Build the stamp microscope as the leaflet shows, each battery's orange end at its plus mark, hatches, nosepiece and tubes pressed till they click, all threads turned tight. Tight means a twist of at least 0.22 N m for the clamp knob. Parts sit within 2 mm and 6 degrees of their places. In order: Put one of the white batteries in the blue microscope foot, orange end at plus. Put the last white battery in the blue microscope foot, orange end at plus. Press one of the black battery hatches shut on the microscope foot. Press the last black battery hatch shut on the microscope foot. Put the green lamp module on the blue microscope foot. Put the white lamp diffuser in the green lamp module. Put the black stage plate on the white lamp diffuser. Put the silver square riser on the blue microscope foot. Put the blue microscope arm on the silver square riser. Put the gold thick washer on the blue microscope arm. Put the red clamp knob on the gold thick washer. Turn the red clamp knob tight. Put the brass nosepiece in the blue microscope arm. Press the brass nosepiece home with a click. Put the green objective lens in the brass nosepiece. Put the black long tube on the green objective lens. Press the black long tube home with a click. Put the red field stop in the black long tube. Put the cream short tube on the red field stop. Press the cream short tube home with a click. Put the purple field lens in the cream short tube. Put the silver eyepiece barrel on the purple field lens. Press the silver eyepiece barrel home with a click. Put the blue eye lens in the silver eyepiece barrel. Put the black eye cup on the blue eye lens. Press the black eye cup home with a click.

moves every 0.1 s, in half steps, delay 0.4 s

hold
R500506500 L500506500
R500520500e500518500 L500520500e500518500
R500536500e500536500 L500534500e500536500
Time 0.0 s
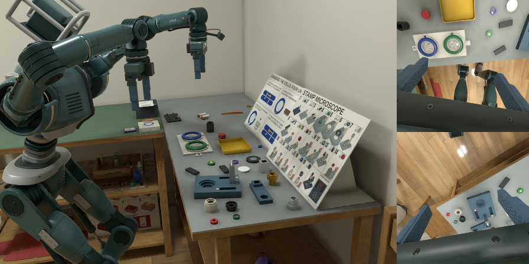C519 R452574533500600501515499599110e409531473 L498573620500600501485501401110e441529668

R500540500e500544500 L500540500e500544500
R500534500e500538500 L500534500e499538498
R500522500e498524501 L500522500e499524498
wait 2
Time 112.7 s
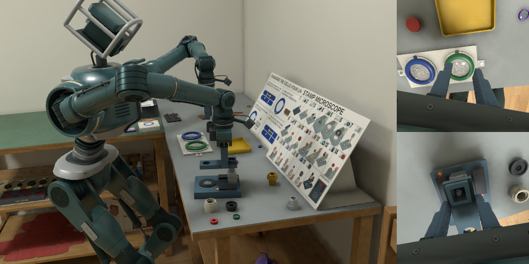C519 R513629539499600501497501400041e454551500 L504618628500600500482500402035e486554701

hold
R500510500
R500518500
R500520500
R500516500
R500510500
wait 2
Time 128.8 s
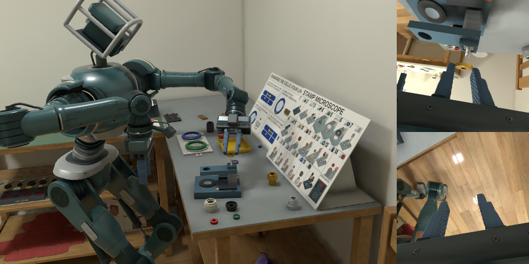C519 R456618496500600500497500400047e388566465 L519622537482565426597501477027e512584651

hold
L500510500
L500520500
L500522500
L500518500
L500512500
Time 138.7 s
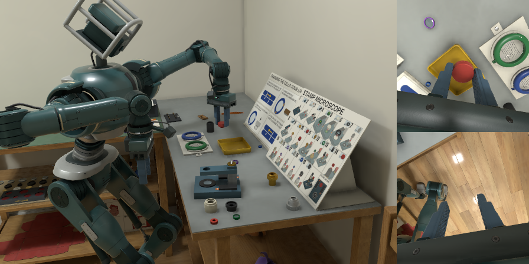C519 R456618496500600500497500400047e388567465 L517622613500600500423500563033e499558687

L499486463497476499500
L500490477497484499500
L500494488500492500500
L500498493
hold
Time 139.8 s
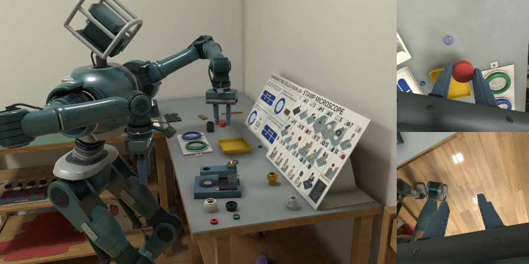C519 R456618496500600500497500400047e388567465 L516616596500600501405500530033e504552670

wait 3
B501497501
B503492502
B505487504
B506483506
B507479507
B508476508
B510473509
B511470510
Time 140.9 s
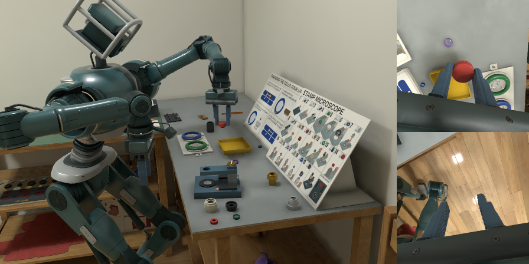C519 R456618493500600500498500400047e388567462 L516616594500600500405500530033e503552667

B512467511
B512465511
B512463512
B513462512
B513462512
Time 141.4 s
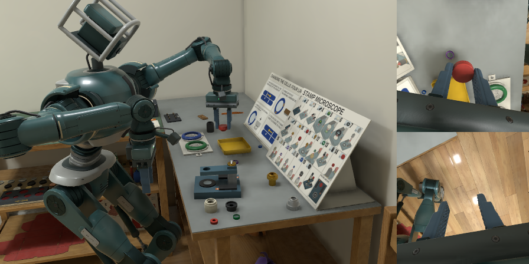C519 R460618481500600500501500400047e393567448 L517616583500600500404500527033e501552656

B514462512
B513463513
B513463512
B512465511
B512467511
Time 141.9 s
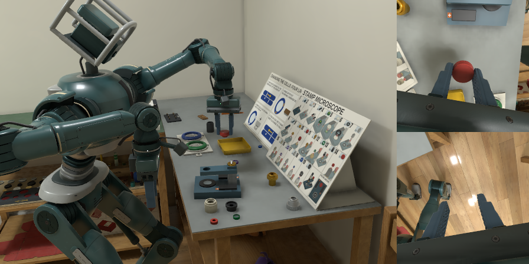C519 R465618462500600500505500400047e399567426 L517616567500600501403500522033e499552639

B511470511
B510472509
B508475508
B507478507
B506482506
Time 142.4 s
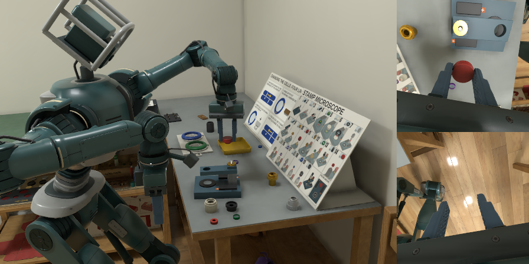C519 R471618444500600500510500400047e407567406 L518616552500600501402500518033e497552623

B505486504
B503491503
B502495502
hold
hold
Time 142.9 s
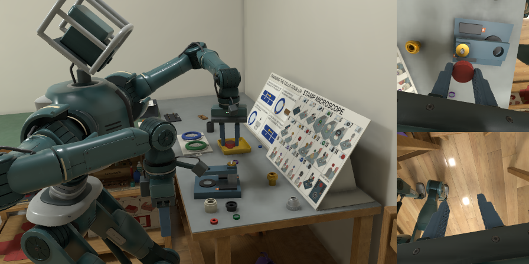C519 R475618433500600500513500401047e413567392 L520616542500600501401500515033e496552612

hold
hold
hold
L501508490
L502516480500502500500
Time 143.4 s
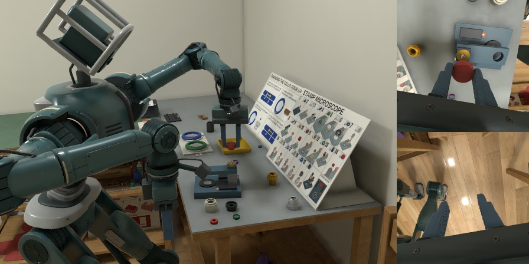C519 R477618431500600500513500401047e414567390 L520616539500600501401500515033e496552610

L502522483
L500520493
L500514500
L500508500
hold
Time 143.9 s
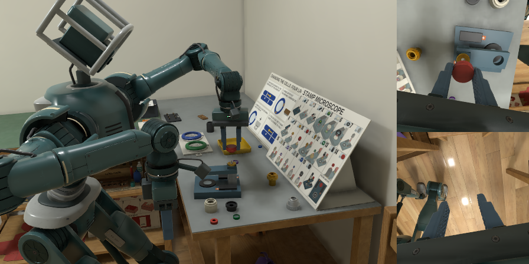C519 R476618431500600500513500401047e414567390 L520618537500600501401500515033e497552608

hold
hold
L499512505
L497526511
L499528510
L500522504
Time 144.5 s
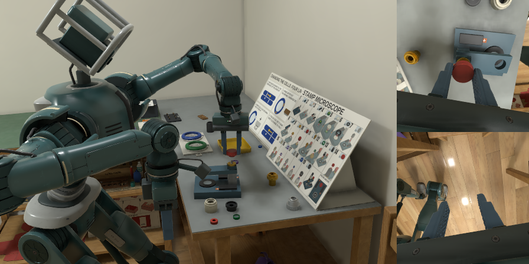C519 R476618431500600500513500401047e414567390 L520621537500600501401500515033e498554607

L500514500
L500508500
hold
hold
L500502500500544500500
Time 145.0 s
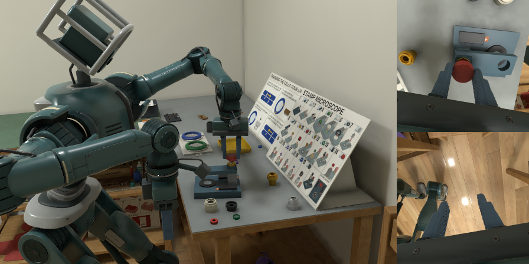C519 R476618431500600500513500401047e414567390 L520626538500600501401500515033e498556609

L500502500500590500500
L500500500500608500500
L500500500500610500500e500508504
L498500501500608500500
L498500501500608500500
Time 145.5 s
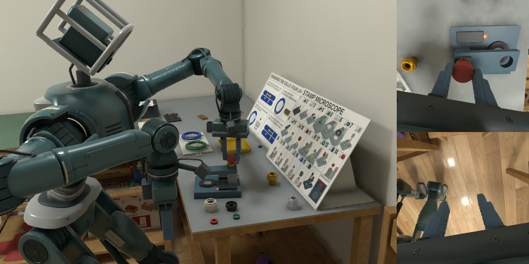C519 R476618431500600500513500401047e414567390 L520627538500600501407500536033e498557609

L498500501500610500500
L498500501500610500500e501506502
L498500501500608500500
L498500501500608500500
L499500503500610500500
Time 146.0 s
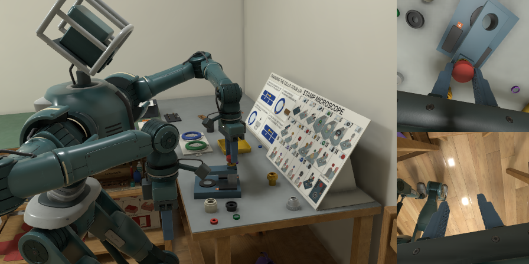C519 R476618431500600500513500401047e414567390 L520627538501600500482500598033e499560610

L499500503500610500500
L499500503500610500500
L499500503500608500500e500502500
L499500503502610499500
L499500503502610499500
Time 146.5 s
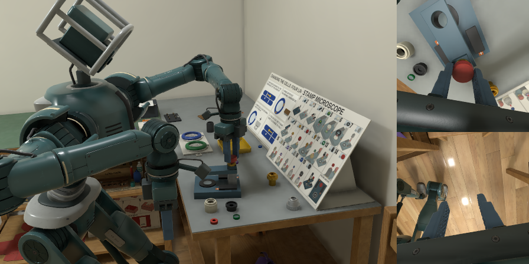C519 R476618431500600500513500401047e414567390 L520627538500600500574500567033e500563610

L500500504502608499500
L500500504502610499500
L500500504502610499500e499502503
L502500503502608499500
L502500503502608499500
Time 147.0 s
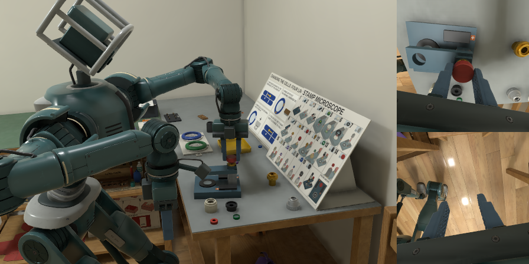C519 R476618431500600500513500401047e414567390 L520627538500600500596500473033e500565610

L502500503502608499500
L502500503502610499500
L502500503500610500500e499502503
L502500503500608500500
L501498502501608497500
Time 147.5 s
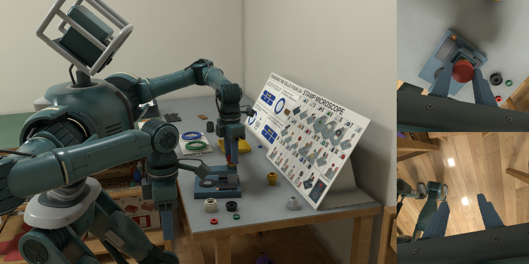C519 R476618431500600500513500401047e414567390 L520627538500600500528500404033e500567610

L501498502499608498500
L501498502500602500500
L501498502502564499500
L501498502500524500500
hold
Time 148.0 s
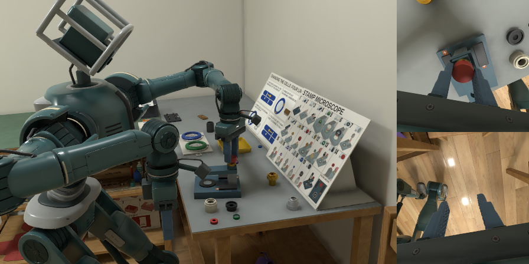C519 R477618431500600500513500401047e414567390 L520627538500600500434500425033e500569611

hold
L501498502500500500510
L501498502502500499507
hold
hold
L500500500500492500500e498490501
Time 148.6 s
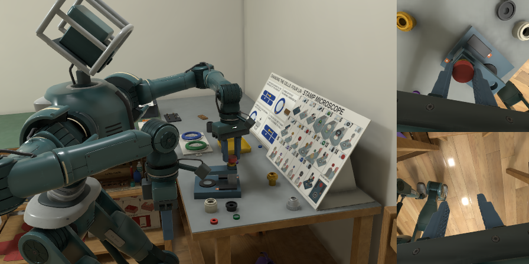C519 R476618431500600500513500401047e414567390 L520627538500600500410500456033e501571611

L500500500498454501500
L499500498498414501500
L500502500500394500500
L500500500500390500500
L500500500500390500500
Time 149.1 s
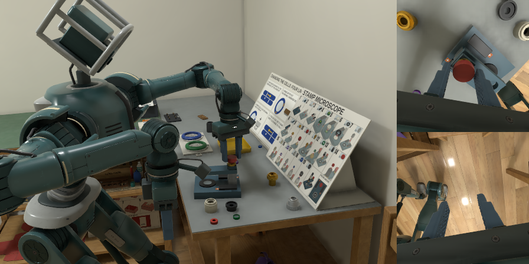C519 R476618431500600500513500401047e414567390 L520627538501600501411501454040e500570611

L500500500500388500500e499488498
L500500500500390500500
L500498500500390500500
L500500500500390500500
L500500500500390500500e499490498
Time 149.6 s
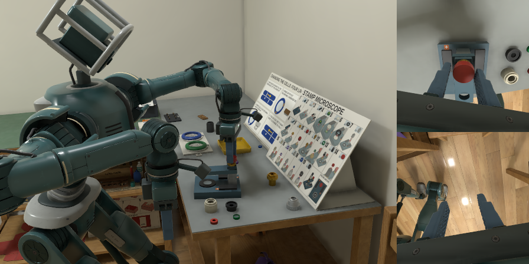C519 R476618431500600500513500401047e414567390 L520627538500600500482501402040e500569611

L499500498500390500500
L499500498500390500500
L500500500500390500500
L500500500499390498500e497488502
L500500500499388498500
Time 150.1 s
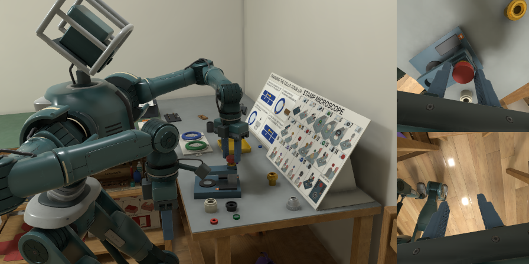C519 R476618431500600500513500401047e414567390 L520627538500600501575501434040e500566610

L500500500500390500500
L500500500500388500500
L500500500500390500500e497488499
L500500500500390500500
L500500500500390500500
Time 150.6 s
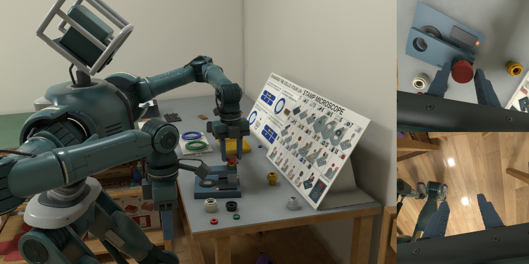C519 R476618431500600500513500401047e414567390 L520627538500600500595500530040e500564610

L500500500500390500500
L500500500500388500500e497486499
L500500500500390500500
L500500500500390500500
L500500500500390500500
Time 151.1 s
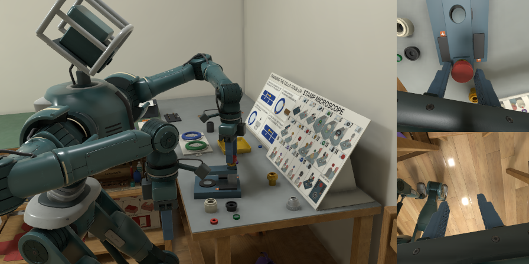C519 R476618431500600500513500401047e414567390 L520627538500600500524500597040e499562610

L500498500500398500500e496484498
L500500500500436500500
L500500500500476500500
hold
L500500500500500500500
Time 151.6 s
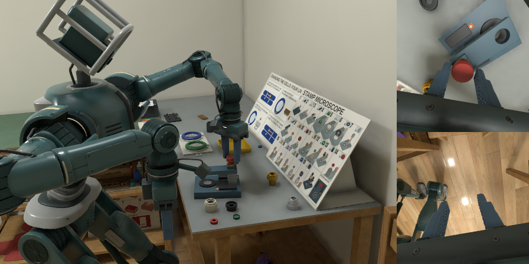C519 R476618431500600500513500401047e414567390 L520627538500600500429500570040e499559609

hold
L500500500500500500484
hold
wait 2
L500500500500508500500
L500500500500546500500
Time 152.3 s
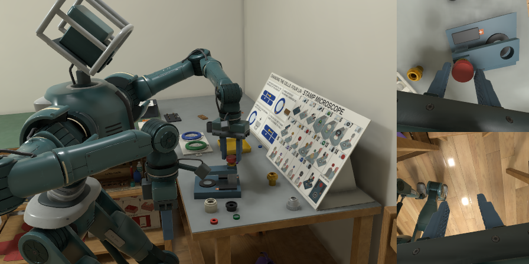C519 R476618431500600500513500401047e414567390 L520627538500600500412500547039e498557609

L500500500500586500500
L498500501500606500500
L498500501500610500500e501506502
L498500501500610500500
L498500501500612500500
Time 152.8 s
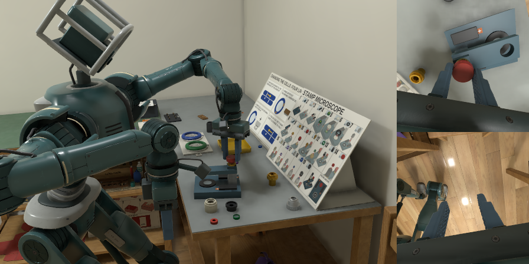C519 R476618431500600500513500401047e414567390 L520627538500600500420500559033e499558609

L498500501500612500500
L498500501500610500500
L499500503500610500500
L499500503500610500500e499504503
L499500503500610500500
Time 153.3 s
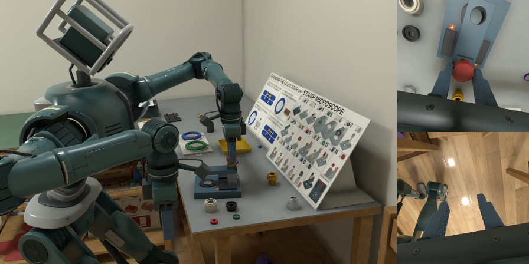C519 R477618431500600500513500401047e414567390 L520627538500600500507500600033e499561610

L499500503500612500500
L499500503500610500500
L500498504500610500500
L500498504502610499500e499500503
L500498504502610499500
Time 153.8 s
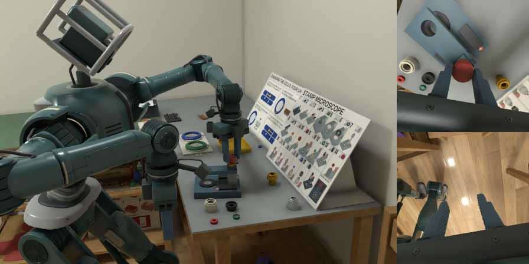C519 R476618431500600500513500401047e414567390 L520627538500600500589500545033e500564610

L500498504502612499500
L502498503502610499500
L502498503500610500500
L502498503500612500500e499502503
L502498503499612498500
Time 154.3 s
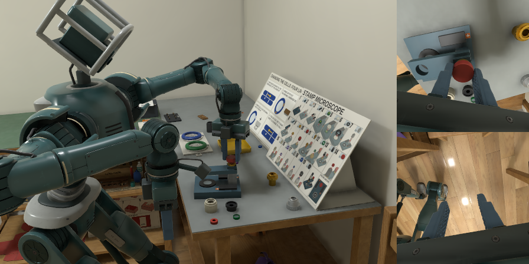C519 R476618431500600500513500401047e414567390 L520627538500600500585500447033e500566610

L502498503499610498500
L502498503499610498500
L502498503499610498500e499504503
L501498502499610498500
L501498502500602500500
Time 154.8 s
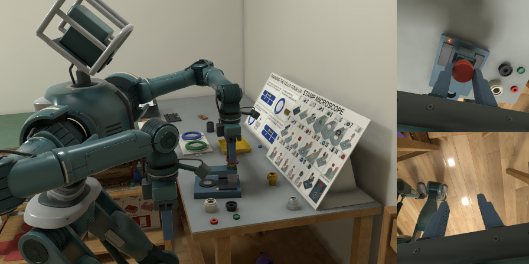C519 R476618431500600500513500401047e414567390 L520627538500600501499501400033e500568610

L501498502500564500500
L501498502500524500500
hold
hold
L501498502500500500510
